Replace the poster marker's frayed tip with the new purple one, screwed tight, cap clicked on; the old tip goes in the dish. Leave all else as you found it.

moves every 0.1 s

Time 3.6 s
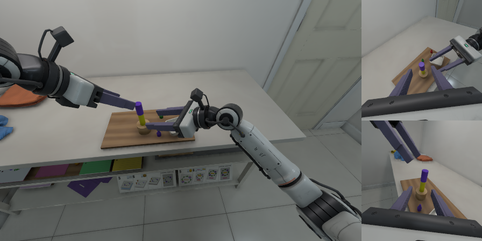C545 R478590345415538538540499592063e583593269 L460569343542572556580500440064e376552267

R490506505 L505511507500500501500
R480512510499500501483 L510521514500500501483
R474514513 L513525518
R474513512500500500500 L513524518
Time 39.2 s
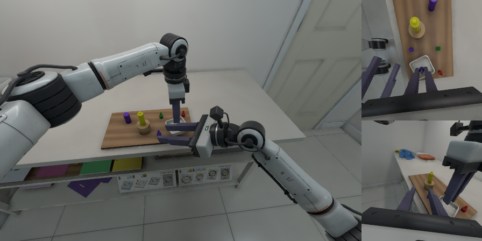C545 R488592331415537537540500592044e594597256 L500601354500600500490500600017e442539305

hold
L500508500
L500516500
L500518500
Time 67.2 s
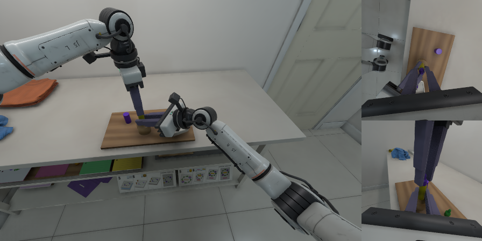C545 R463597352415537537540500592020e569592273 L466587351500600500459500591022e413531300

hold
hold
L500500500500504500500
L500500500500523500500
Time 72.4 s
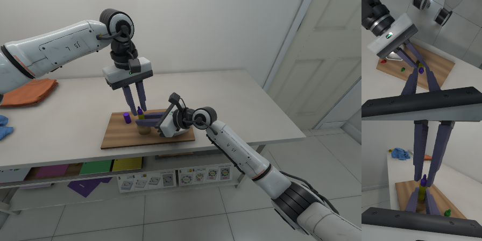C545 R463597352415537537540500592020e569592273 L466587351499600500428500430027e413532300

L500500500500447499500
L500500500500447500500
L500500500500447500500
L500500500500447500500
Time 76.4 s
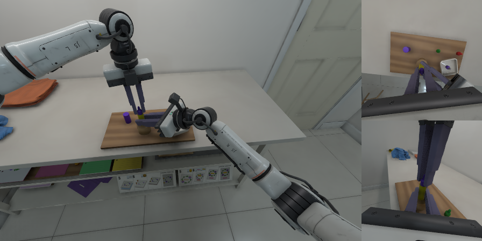C545 R463597352415537537540500592020e569592273 L467587352500600500594500535017e413532300

L499501499500549501500
L499501499500549500500
L499501499500549500500
L499501500500546500500
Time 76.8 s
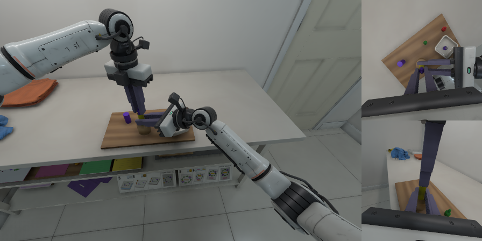C545 R463597353415537537540500591021e569592273 L467587351501600501593500463017e413532300

L499501500500529501500
hold
hold
hold
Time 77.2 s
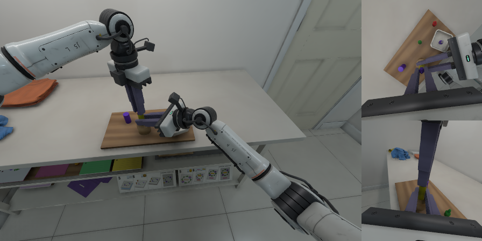C545 R463597353415537537540500592020e569592273 L467587351500600501580500440017e413532300

L499501501500523500500
L499501501500546500500
L500500500500553500500
L500500500500554501500
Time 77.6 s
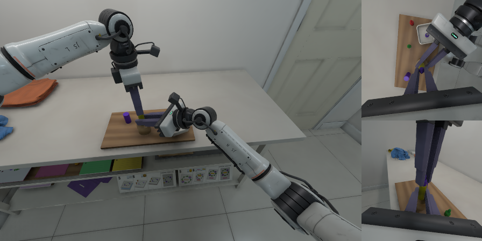C545 R463597353415537537540500591020e569592273 L466587351500600500538500408018e413532300

L500500500500554501500
L500500500500554500500
L501500500499555500500
L501500499499555500500
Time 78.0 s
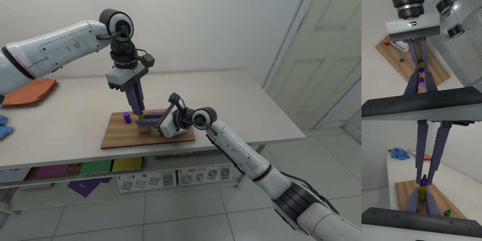C545 R463597352415537538540500591020e570593273 L466587352500600500449500414018e413532300

L501500499500554500500
L500500499500550500500
L499500499500532500500
hold
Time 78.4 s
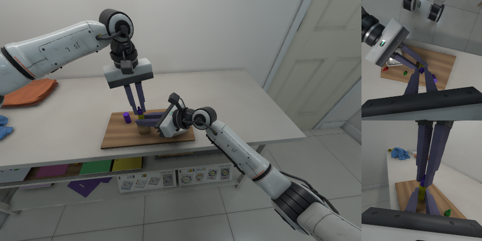C545 R463597352415537537540500592020e569592273 L467587352501600501410501457017e413532300

hold
hold
L499500499499500501515
hold
hold
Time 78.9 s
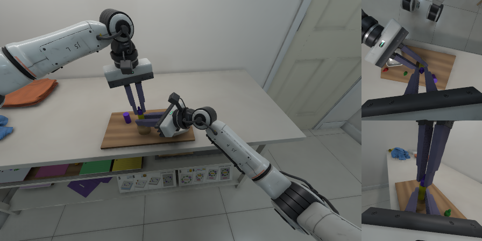C545 R463597352415537537540500592020e569592273 L467587352500600500410500457017e413532300

L499500499500500500500
hold
hold
L500500501500488500500
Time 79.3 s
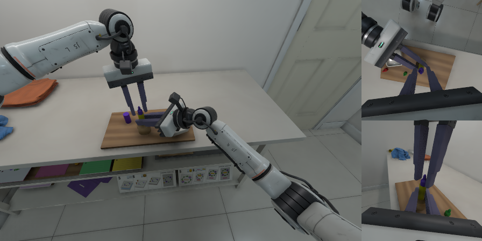C545 R463597353415537537540500592020e569592273 L466587351500600500410500457032e413532300

L500500500500466500500
L500500500500452500500
L500500500500448500500e499497499
L500500500500447500500
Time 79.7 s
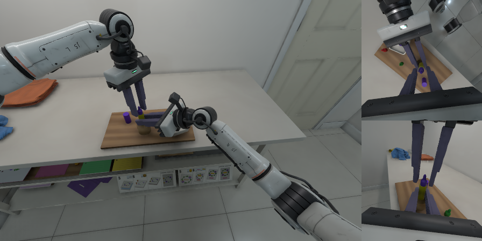C545 R463597352415537537540500592020e569592273 L467587351500600500453500412032e413532300

L500500500500447500500
L500500500500447500500
L500500500500447500500
L500493500500459499500
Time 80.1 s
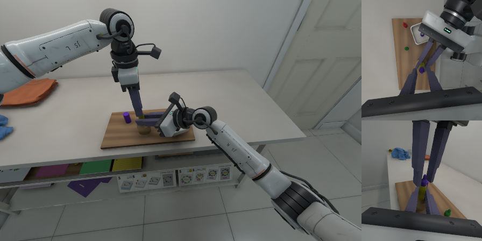C545 R463597352415537537540500592020e569592273 L466587351500600500522500403032e413531300

L500482500501480498500
L498473502504492495518
L493470505508494491500
L484477508511492489500
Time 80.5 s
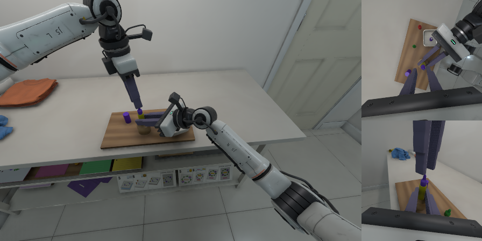C545 R463597352415537537540500592020e569592273 L465577352507600507553502415035e408528297

L475489510512491488500
L469498511511492487500
L467500512511492487500
L471507512511491487500
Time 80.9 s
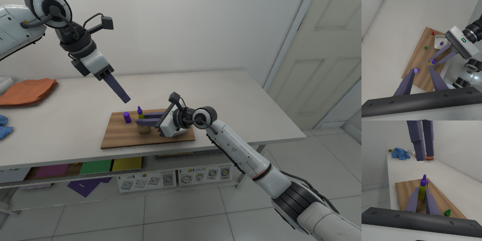C545 R463597352415537537540500592020e570592273 L453574358524594526564505423050e389533286

L476517510511491487500
L483525508511491488500
L493530506511491488500
L500531504511492488500
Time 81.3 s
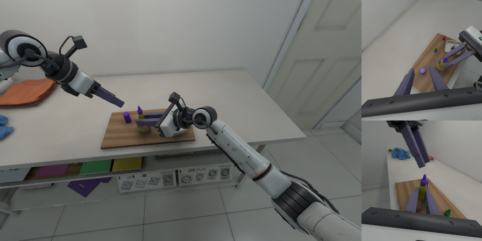C545 R463597352415537537540500592020e570592274 L445584362536582545575503434050e377541272

L501528503510492489500
L501520502507494492500
hold
L500501500501500499500
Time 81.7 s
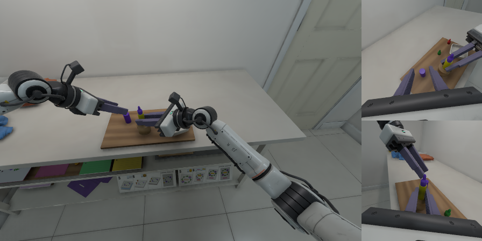C545 R463597352415537537540500592020e570592273 L446593362541572556580500441050e373546264

L500500500
hold
L501506501500500500494
L502516504
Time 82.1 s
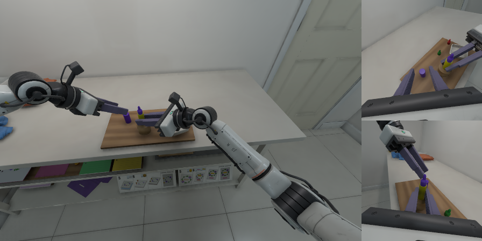C545 R463597352415537537540500592020e569592273 L446594363542572556580500440050e373546264

L504524507e506505509
L505525507
L504522506
L504519505499500501500
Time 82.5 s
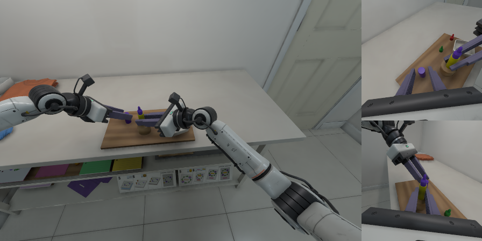C545 R463597352415537537540500592020e569592273 L447603365542572556580500440044e375549267

L503511504
L501505502500500500500
hold
hold
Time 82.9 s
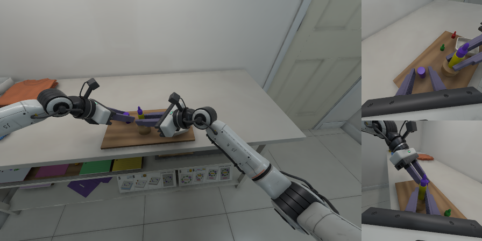C545 R463597352415537537540500592020e569592273 L449608367541572555580500440044e377550269

L500499500500500500460
L500499500500500500460
L500499500500500500460
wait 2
L500500500500500500475
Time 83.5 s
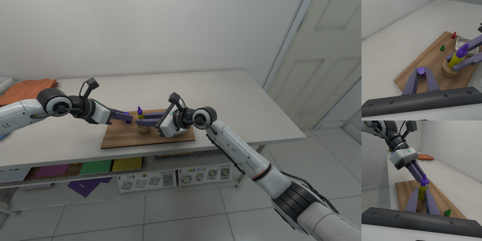C545 R463597352415537537540500592020e569592273 L448607366541572555580500440024e377550269

hold
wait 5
L500490500
L500478500
L500467500
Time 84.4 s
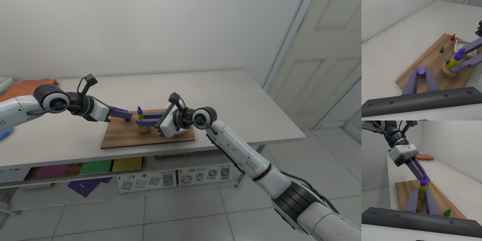C545 R463597352415537537540500592020e569592273 L449603366541572555580500440024e376549269

L500460500
L501454499
L503452498
L510454494
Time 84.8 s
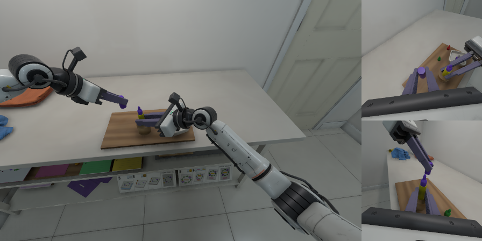C545 R463597352415537537540500592020e569592273 L449583366541572555580500440024e376544269

L518460490
L525472485e504487508
L529484482
L528493482
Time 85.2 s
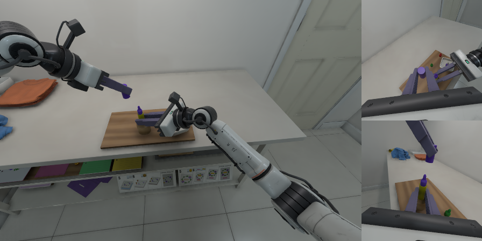C545 R463597352415537537540500592020e569592274 L459569359541572555580500440024e378538273

L524498485
L519500489
L514501491
L507501495
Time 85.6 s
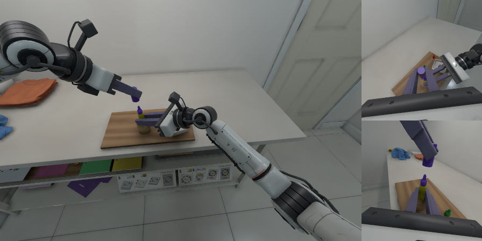C545 R463597352415537537540500592020e569592274 L468569354541572555580500440024e379538275

hold
hold
L500512499
L500522499
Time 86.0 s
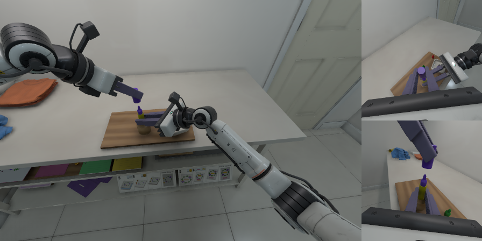C545 R463597352415537537540500592020e569592274 L468570353541572555580500440024e379539275

L500523500
L500519500
L500515500
L500511500
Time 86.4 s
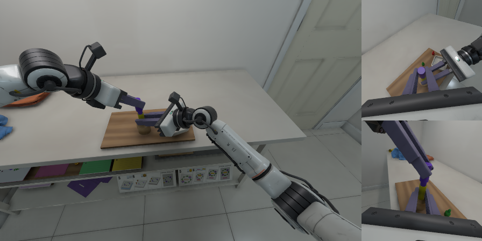C545 R463597352415537537540500592020e569592274 L468580353541572555580500440024e379542274

L500509500
L500507500
hold
hold
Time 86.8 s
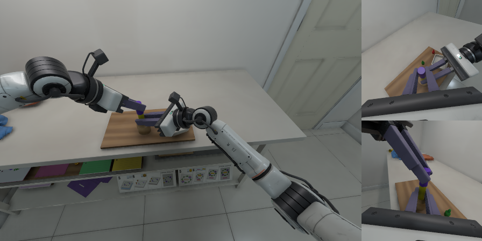C545 R463597352415537537540500592020e569592274 L468583353541572555580500440024e379543274

L500501499
hold
hold
hold
L500504500
